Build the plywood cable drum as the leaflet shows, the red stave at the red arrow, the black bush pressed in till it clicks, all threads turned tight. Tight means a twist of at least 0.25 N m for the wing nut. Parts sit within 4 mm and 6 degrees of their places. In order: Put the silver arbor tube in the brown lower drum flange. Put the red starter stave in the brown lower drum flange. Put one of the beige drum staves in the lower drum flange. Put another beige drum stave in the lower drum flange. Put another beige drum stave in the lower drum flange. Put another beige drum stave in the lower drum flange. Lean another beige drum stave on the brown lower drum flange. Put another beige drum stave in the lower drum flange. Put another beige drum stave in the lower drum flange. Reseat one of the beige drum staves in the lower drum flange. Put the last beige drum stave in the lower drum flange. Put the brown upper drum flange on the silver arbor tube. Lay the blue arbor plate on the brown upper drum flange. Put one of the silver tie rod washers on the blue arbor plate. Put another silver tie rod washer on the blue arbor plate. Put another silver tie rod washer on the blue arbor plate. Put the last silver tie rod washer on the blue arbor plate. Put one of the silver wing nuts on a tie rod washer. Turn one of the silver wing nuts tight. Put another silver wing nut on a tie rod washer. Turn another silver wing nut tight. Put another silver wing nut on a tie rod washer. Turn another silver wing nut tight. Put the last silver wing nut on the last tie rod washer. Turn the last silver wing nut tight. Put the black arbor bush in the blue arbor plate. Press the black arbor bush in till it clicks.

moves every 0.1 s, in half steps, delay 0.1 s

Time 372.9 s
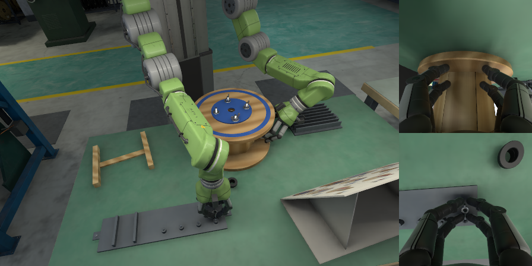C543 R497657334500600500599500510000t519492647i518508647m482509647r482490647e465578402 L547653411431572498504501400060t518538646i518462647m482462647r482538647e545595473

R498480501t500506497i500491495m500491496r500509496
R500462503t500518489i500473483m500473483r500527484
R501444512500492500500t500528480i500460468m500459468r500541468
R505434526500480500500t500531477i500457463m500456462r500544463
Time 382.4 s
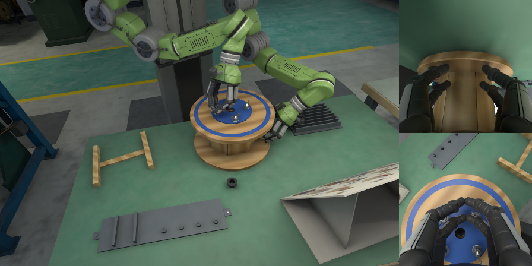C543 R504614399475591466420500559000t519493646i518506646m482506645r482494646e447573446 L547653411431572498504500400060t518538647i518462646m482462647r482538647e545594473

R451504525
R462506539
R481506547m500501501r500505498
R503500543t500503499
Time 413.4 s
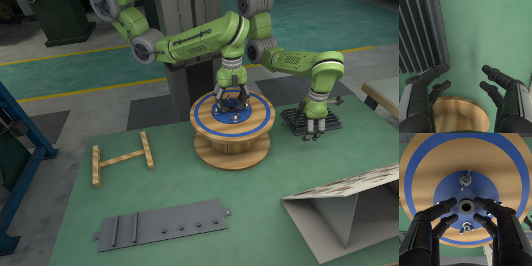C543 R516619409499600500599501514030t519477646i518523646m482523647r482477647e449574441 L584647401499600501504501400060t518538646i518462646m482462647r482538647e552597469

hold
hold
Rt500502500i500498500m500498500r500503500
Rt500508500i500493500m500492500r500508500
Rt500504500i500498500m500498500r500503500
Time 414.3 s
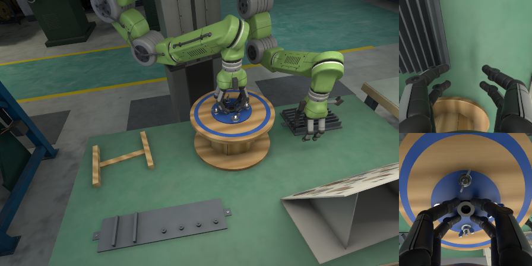C543 R517620409500600500599500514013t519486644i518515645m482513644r482487644e449575441 L584647401499600501504501400060t518538646i518462646m482462647r482538647e552597469

Rm500493498
Rr500508497
R497496502
R497494502t500504499i500490496
R498492501t500502499r500507497
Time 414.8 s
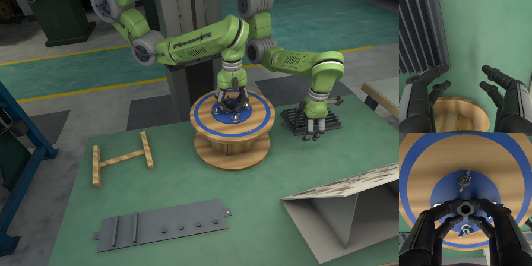C543 R517619409500600500599500514009t519489644i518514645m482511645r482489644e449574441 L584647401499600501504501400060t518538646i518462646m482462647r482538647e552597469

R497492502t500499501i500495499m500497499r500503499
R497492502t500499500i500494498m500496498r500504498
Rt500501500i500493497m500495498r500505498
Ri500492496m500494497r500506497
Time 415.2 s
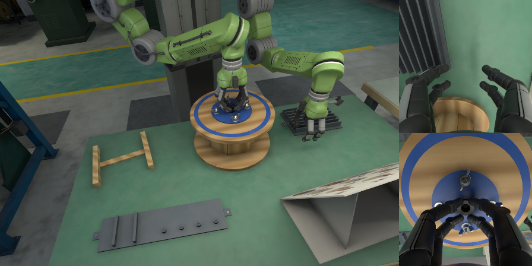C543 R517618409500600500599500514007t519490644i518513645m482511645r482489644e449574441 L584647401499600501504501400060t518538646i518462646m482462647r482538647e552597470

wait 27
Rt500499500i500494497m500496498r500504498
Rt500492501i500502499m500505500r500496500
Rt500484503i500512501m500514502r500487502
Rt500484503i500515502m500517503r500484503
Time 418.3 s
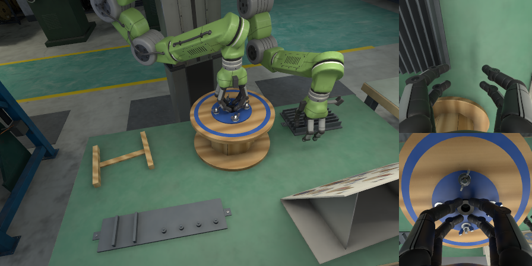C543 R517618409500600500599500514017t519482645i518516645m482515645r482485645e449574441 L584647401499600501504501400060t518538646i518462646m482462647r482538647e552597470

Rm500513502r500487502
hold
hold
hold
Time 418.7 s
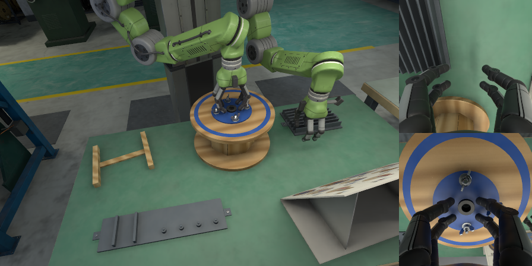C543 R517618409500600500599500514039t519472647i518528647m482528647r482472647e449574441 L584647401499600501504501400060t518538646i518462646m482462647r482538647e552597469

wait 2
R498504501t500505500i500495500m500495500r500505500
R498508501
R498508501t500502500i500498500m500498500r500502500
R498504501t500507498i500491498m500490498r500509498
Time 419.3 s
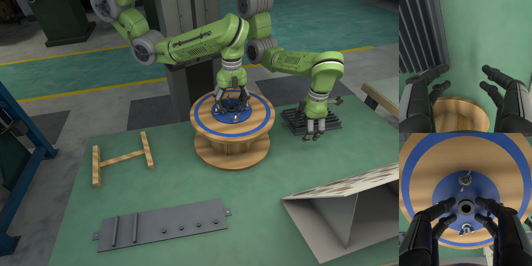C543 R516619409500600500599500514031t519477647i518524647m482524647r482476647e449574441 L584647401499600501504501400060t518538646i518462646m482462647r482538647e552597469

R498502501t500501500i500498500m500498500r500502500
hold
Rm500503501
Rt499498500i500502500
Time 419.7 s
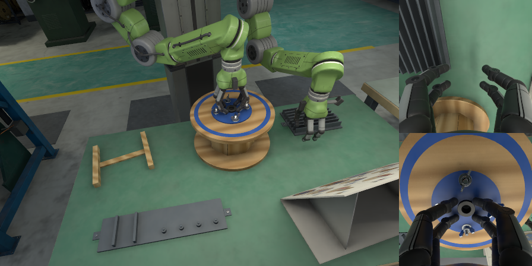C543 R516619409500600500599500514027t518478647i518522646m482521646r482479646e449574441 L584647401499600501504501400060t518538646i518462646m482462647r482538647e552597469

Rt499498500i500502500m500503500
Rt499498500r500499500
Rt500503500i500498500m500498500r500502500
Rt500509500i500492500m500491500r500504500
Rt500510500i500490500m500490500r500506500
Rt500503499i500495499m500496499r500506499
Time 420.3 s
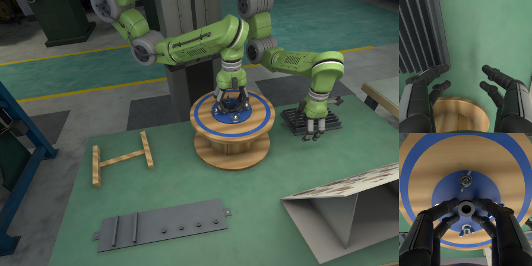C543 R517619409500600500599500514016t518485647i518517647m482516646r482482646e449574441 L584647401499600501504501400060t518538646i518462646m482462647r482538647e552597469

Rt500504498i500491497m500493497r500511497
R498502501t500507496i500488495m500490495r500513495
Rm500490496r500510496
Rt500505498m500492497
hold
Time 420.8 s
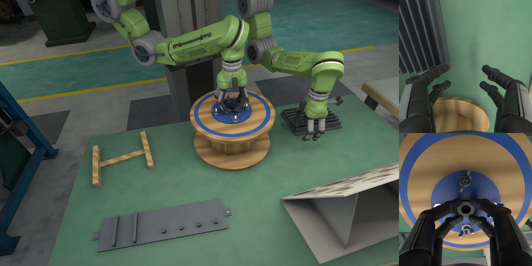C543 R517620409500600500599500514012t518487645i518515645m482513645r482488645e449575441 L584647401499600501504501400060t518538646i518462646m482462647r482538647e552597469

hold
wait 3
R498498501
R498496501
R498494501m500493498
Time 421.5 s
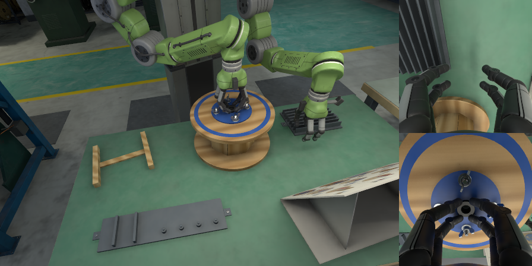C543 R517619409500600500599500514011t518487645i518515645m482512645r482488645e449574441 L584647401499600501504501400060t518538646i518462646m482462647r482538647e552597469

R498494501t500502499i500491497m500496499r500506498
Rt500499500i500496498m500499499r500502499
Rt500499500i500495498m500497499r500504499
Rt500501499i500494497m500496498r500505498
Rt500503499i500492497m500495498r500507497
Rm500494497
Rt500497501i500497499m500500499r500501499
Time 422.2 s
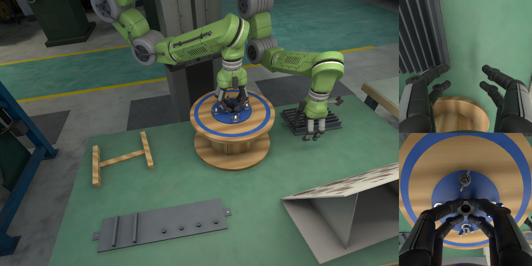C543 R517619409500600500599500514007t518490644i518513645m482511644r482489645e449574441 L584647401499600501504501400060t518538646i518462646m482462647r482538647e552597469

Rt500488502i500507501m500509501r500491501
Rt500483503i500514502m500516503r500484502
Rt500486502i500515502m500515503r500484502
R498498501i500510501r500490501
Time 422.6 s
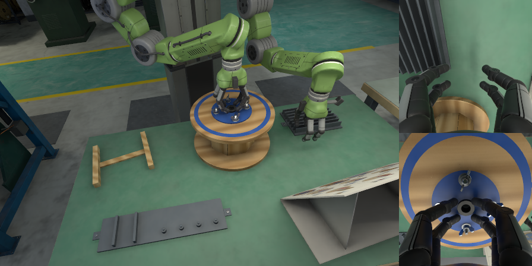C543 R517619409500600500599500514034t518474646i518524647m482524647r482476646e449574441 L584647401499600501504501400060t518538646i518462646m482462647r482538647e552597469

Ri500504500m500504500
hold
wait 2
R498496501
R498482501
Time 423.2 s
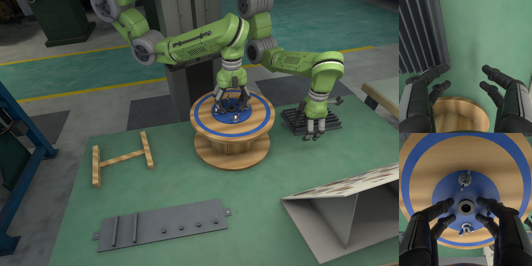C543 R517619409500600500599500514040t518472647i518528647m482528647r482472646e449574441 L584647401499600501504501400060t518538646i518462646m482462647r482538647e552597469

R498466501e508494497
R497452500e509486496 Le500504500
R492448493e509482498
R477456477e502480503 Le500500500
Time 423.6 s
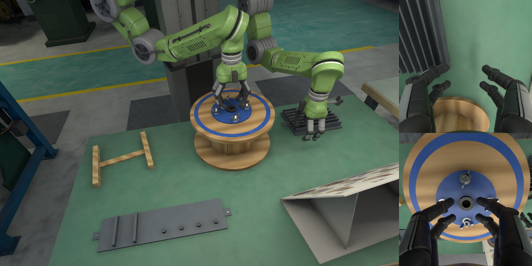C543 R516611409500600500599500514040t518472647i518528647m482528647r482472646e450571441 L584647401499600501504501400060t518538646i518462646m482462647r482538647e552597469

R461468459e500486510
R443478438e502492513
R432486424e508496514
R428492419e514496509
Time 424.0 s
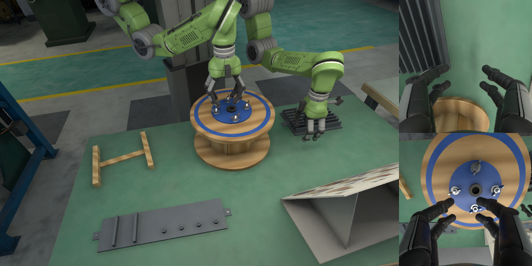C543 R507605398500600500599500514040t518472647i518528647m482528647r482472646e451569443 L584647401499600501504501400060t518538646i518462646m482462647r482538647e552597469

R431494422e520498503
R441496432e519496496 Le500502500
R451498445
R463500458
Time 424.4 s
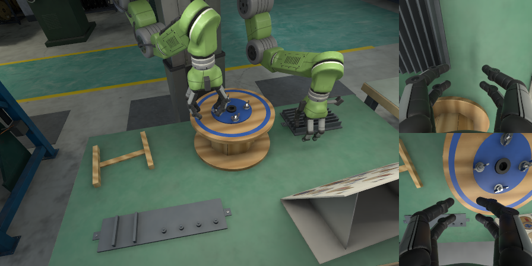C543 R494604383500600501599499514040t518472647i518528647m482528647r482472646e455568443 L584647401499600501504501400060t518538646i518462646m482462647r482538647e552597469

R473498471
R482498483
R491498492
R496500498
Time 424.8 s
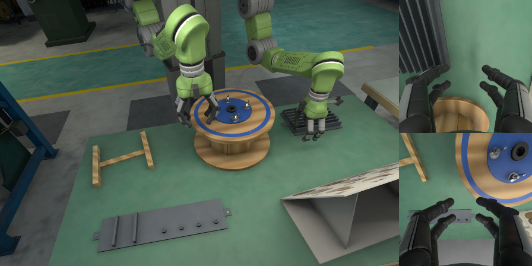C543 R489604377500600500599500514040t518472647i518528647m482528647r482472646e456568441 L584647401499600501504501400060t518538646i518462646m482462647r482538647e552597469

hold
hold
hold
hold
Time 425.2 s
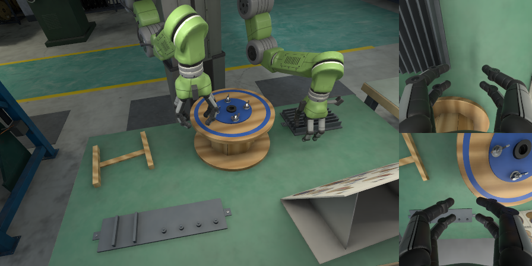C543 R489604377500600500599500514040t518472647i518528647m482528647r482472646e456568441 L584647401499600501504501400060t518538646i518462646m482462647r482538647e552597469

hold
hold
hold
hold
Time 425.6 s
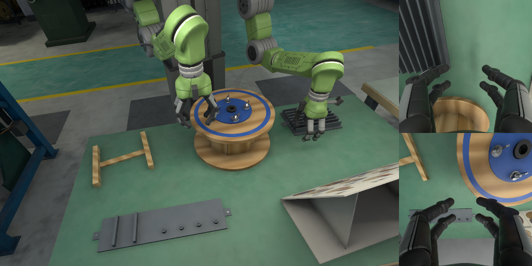C543 R489604377500600500599500514040t518472647i518528647m482528647r482472646e456568441 L584647401499600501504501400060t518538646i518462646m482462647r482538647e552597469

done
